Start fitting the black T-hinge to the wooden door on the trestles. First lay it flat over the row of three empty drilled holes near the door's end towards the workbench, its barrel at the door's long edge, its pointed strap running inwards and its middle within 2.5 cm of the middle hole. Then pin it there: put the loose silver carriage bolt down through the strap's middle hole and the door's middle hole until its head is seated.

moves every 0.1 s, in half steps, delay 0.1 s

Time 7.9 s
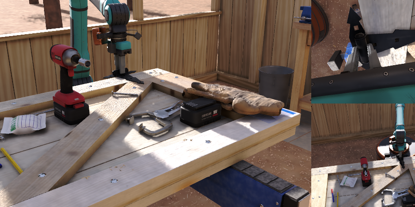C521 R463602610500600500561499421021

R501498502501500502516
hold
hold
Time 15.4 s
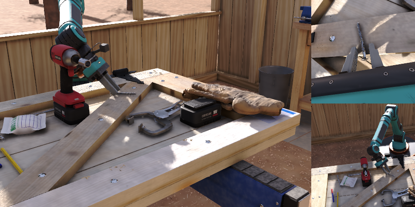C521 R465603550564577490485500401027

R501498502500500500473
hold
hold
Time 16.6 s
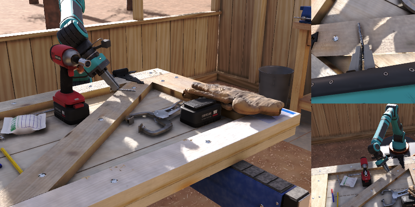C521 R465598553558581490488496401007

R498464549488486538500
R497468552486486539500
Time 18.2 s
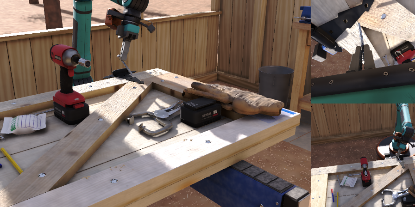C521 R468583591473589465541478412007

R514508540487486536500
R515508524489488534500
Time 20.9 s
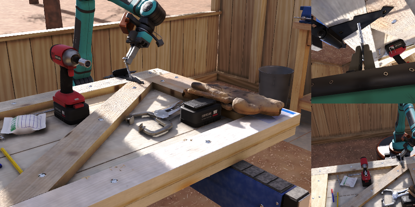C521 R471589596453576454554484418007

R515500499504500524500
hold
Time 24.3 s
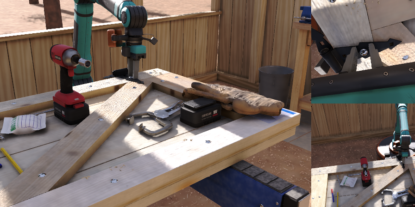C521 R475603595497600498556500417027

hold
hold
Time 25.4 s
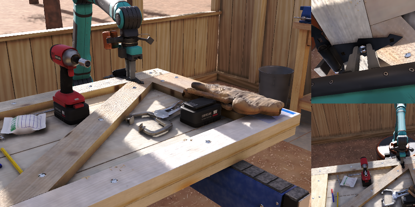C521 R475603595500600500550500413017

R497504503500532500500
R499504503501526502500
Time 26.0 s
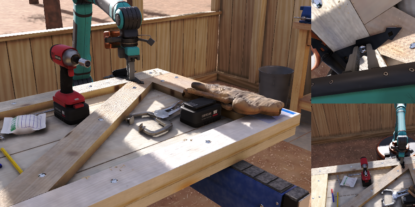C521 R475604595500600500531500405017

R499500503500508500500
hold
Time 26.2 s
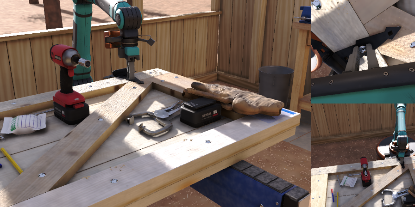C521 R475604595500600500529500404017

R497500503
hold
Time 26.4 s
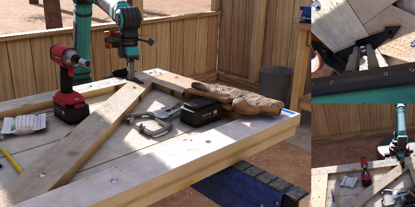C521 R474604595500600500528500404017

hold
R499500503500500500510
R498500501500500500508
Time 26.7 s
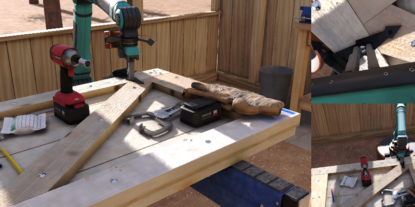C521 R474604595500600500528500404017

hold
R498500501
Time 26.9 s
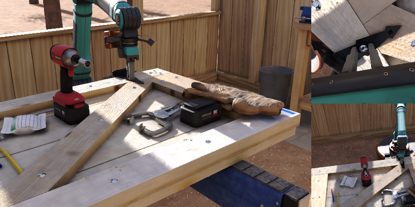C521 R474604595500600500528500404025

R499496503
R501490502
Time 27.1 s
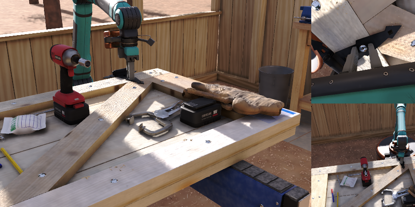C521 R474604595500600500528500404025

R503486501
R503484501
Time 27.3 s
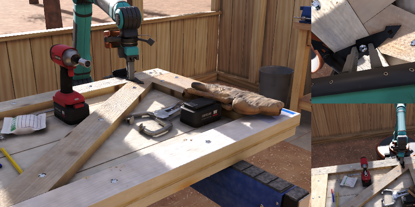C521 R474603595500600500528500404025

R501490502500500500475
R501496502
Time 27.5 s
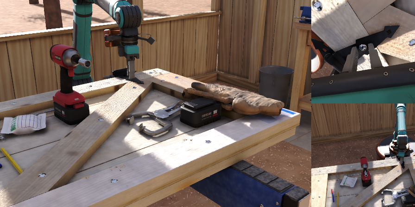C521 R475602595500600500528500404017

R501500502
R501504502
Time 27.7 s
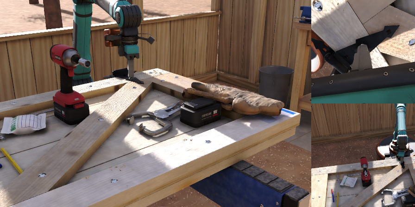C521 R475602595500600500528500404000

R501504502
R503502503498498501500
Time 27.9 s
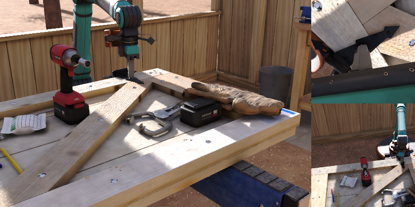C521 R475603595500600500528500404000

hold
R501500502500498500500
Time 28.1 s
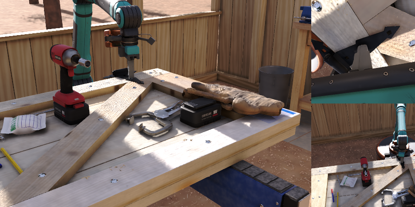C521 R475603595500600500529500404000

R494500502500498500500
R492500503
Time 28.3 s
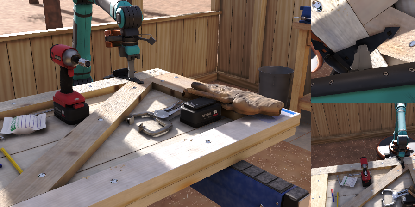C521 R475603595500600500529500404000

R492500503500498500500
R499500503500498500500
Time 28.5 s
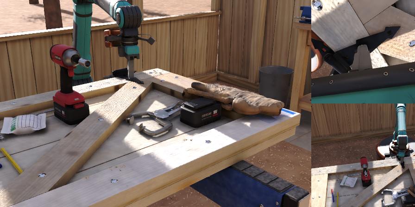C521 R474603595500600500530500405000

R504500501
R509500501500498500500
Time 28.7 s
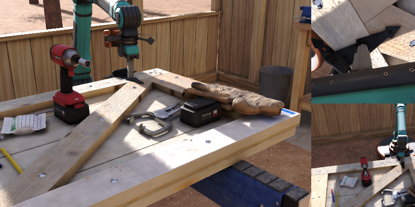C521 R474603595500600500530500405000

hold
R504500501499498498500
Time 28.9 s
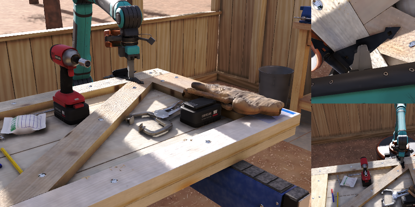C521 R475603595500600500531500405000

R503500501
hold
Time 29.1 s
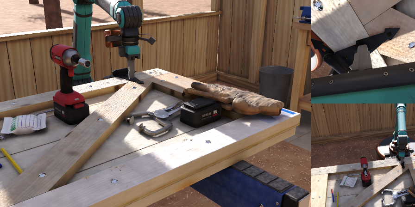C521 R475603595500600500531500405000

hold
R501478502
R499454504500500500522
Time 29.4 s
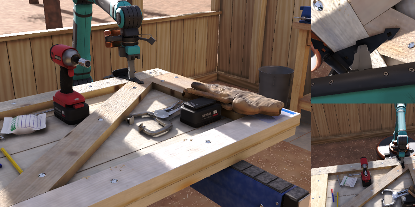C521 R475603595500600500531500405000

R495424515
R488410526500500500540
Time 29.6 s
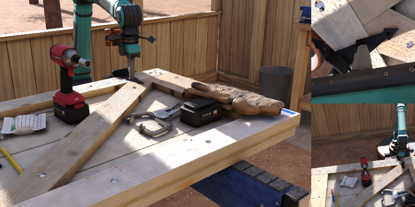C521 R475598595500600500531500405017

R483406536500500500527
R480408539500500500523
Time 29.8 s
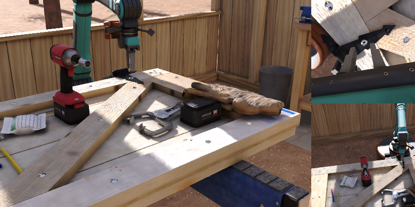C521 R474590597500600500531500405049

R481418536
R484432531
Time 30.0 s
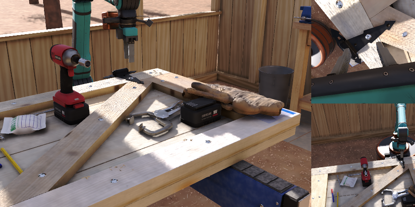C521 R472583601500600500531500405066

R490456519
R495480510
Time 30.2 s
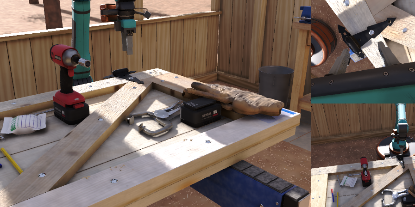C521 R471577603500600500531500405066

hold
hold
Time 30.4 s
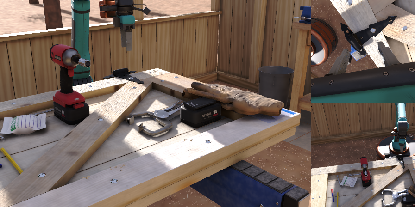C521 R471576604500600500531500405066

hold
hold
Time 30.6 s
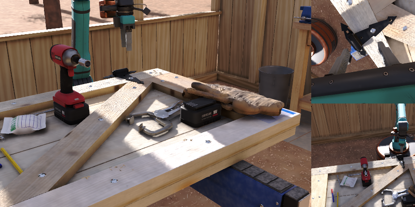C521 R471576604500600500531500405066

hold
hold
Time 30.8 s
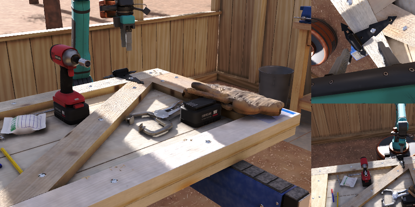C521 R471576604500600500531500405066

hold
hold
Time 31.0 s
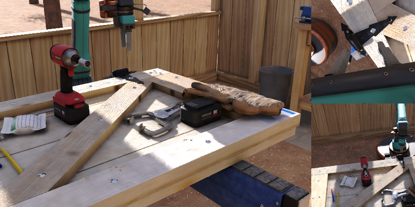C521 R471576604500600500531500405066

hold
hold
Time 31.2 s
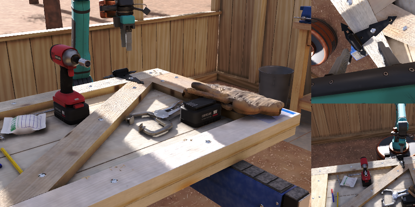C521 R471576604500600500531500405066

done
